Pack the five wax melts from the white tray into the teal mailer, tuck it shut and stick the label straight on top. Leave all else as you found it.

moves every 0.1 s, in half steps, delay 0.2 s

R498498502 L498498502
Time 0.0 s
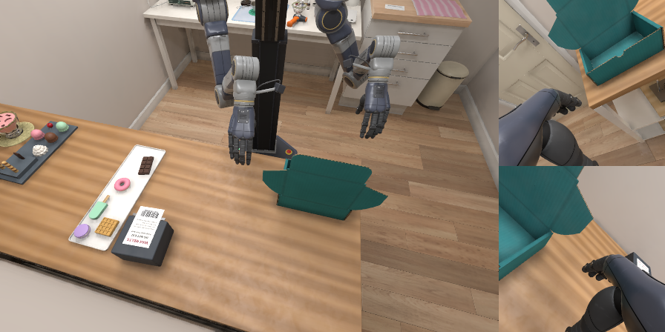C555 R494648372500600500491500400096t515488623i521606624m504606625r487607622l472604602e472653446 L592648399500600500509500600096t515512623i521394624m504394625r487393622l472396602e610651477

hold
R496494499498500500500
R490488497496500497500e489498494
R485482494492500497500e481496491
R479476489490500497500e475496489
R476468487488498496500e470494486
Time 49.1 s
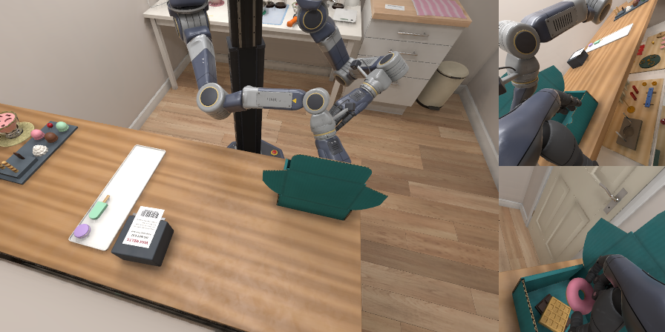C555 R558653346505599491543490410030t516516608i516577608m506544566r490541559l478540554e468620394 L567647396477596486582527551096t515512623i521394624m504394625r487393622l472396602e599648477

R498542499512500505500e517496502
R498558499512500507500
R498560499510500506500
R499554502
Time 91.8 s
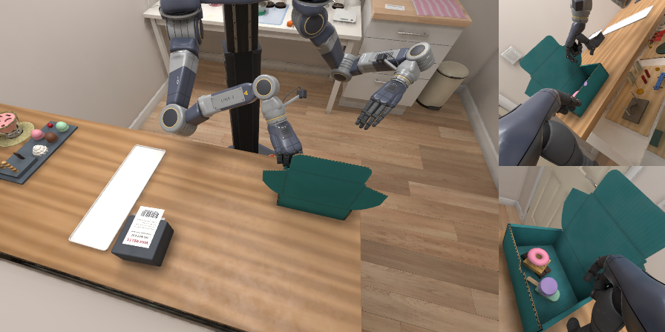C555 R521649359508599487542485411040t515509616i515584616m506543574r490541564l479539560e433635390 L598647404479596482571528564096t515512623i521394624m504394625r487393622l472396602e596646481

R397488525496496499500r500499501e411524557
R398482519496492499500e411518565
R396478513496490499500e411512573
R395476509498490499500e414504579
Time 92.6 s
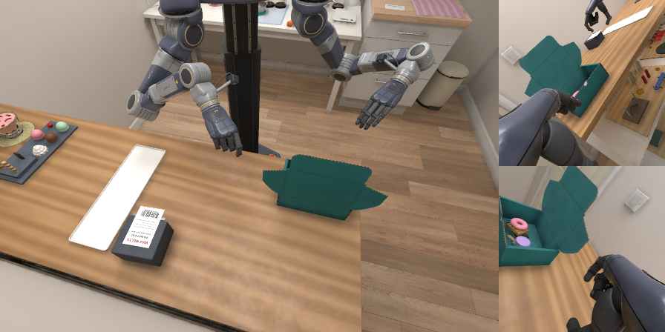C555 R476641365514597480552476418040t515509616i515584616m506543574r490540566l479539560e395642421 L598647404479596482571528564096t515512623i521394624m504394625r487393622l472396602e596646481

R443484504498494500500
R467492502e483492525
R490498500500498500500
hold
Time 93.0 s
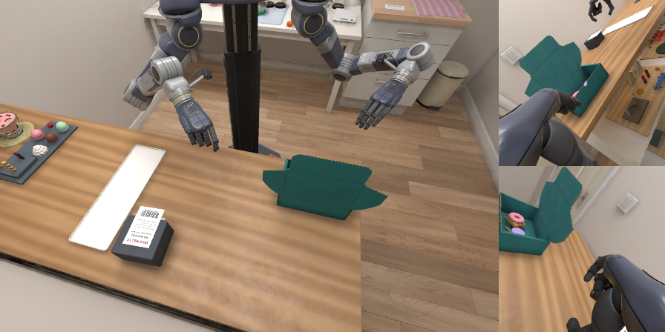C555 R463637366515596479556474421040t515509616i515584616m506543574r490540566l479539560e389641433 L598647404479596482571527564096t515512623i521394624m504394625r487393622l472396602e596646481

hold
hold
Rt501498502i500503503m500500504r500500501
Rt502492506i502510507m499503520r500499514l500499504
Rt501485508i504513509m498524542r498511539l500501525
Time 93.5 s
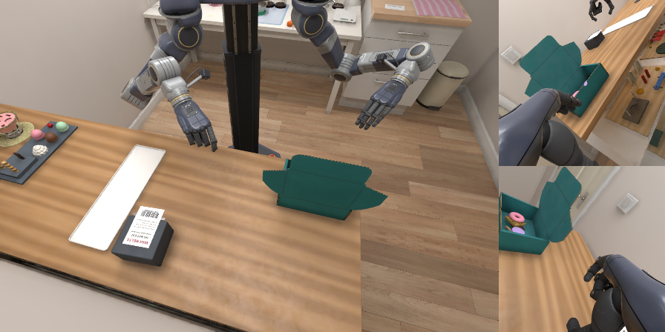C555 R463637365515597479556474421040t515509616i515585616m506543574r490540566l479539560e389641432 L598647404479596482571527564096t515512623i521394624m504394625r487393622l472396602e596646481

Rt495483505i505514505m498555545r497544553l497523546
Rt499488502i504507502m499553529r497561541l492558540
Rt501493500i503505500m500539509r499551517l492563517
Rt502497499i501504499m500518500r501528501
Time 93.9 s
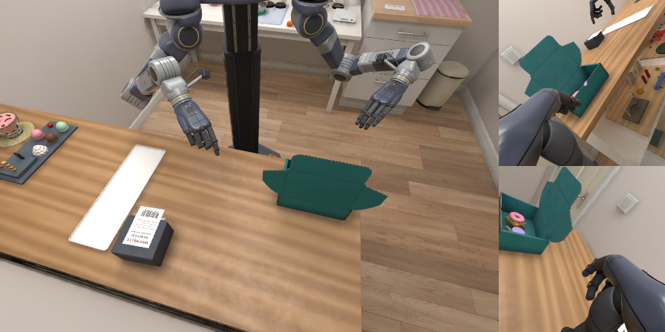C555 R464637365515597479556474421083t513492624i519601625m504578623r487563616l478548598e389641432 L598647404479596482571527564096t515512623i521394624m504394625r487393622l472396602e596646481

Rr501513498l500514494
Rt500499500l501505497
Rr500503499
hold
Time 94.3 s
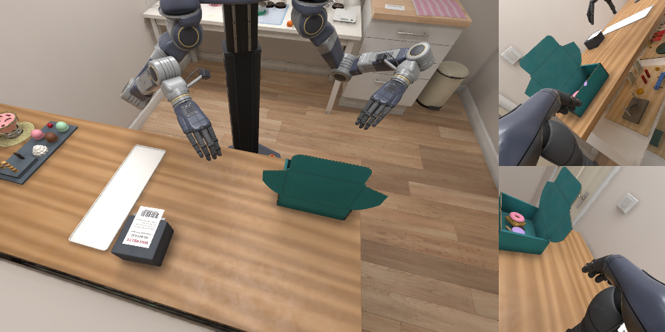C555 R463637365515597479556474421096t515488623i521606624m504606625r488605622l472602604e389641432 L598647404479596482571527564096t515512623i521394624m504394625r487393622l472396602e596646481

B499506495
B497516487
B495526479
R508496506 B493536471
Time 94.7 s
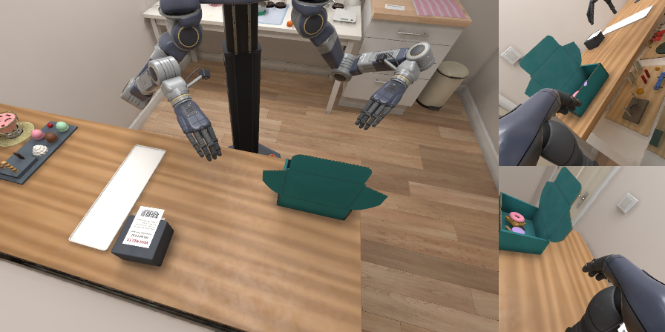C555 R463638366515597479555474421096t515488623i521606624m504607625r488607622l472604602e391641435 L598647403480596482572527564096t515512623i521394624m504394625r487393622l472396602e599646480

B491546464
B491553457
B490558453
B490561450
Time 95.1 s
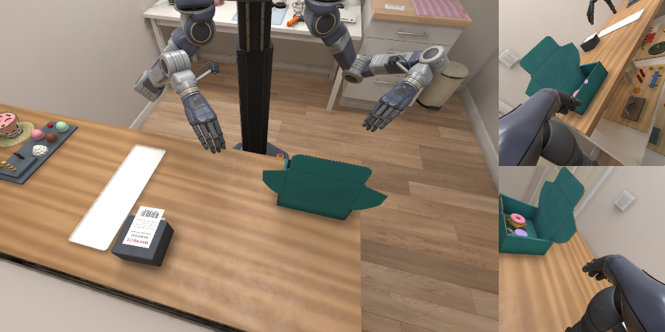C555 R469637376513597478547474416096t515488623i521606624m504607625r488607622l472604602e405641453 L608647399478596484578527556096t515512623i521394624m504394625r487393622l472396602e616646475

B490563449
B490562449
B490560451
B491556454
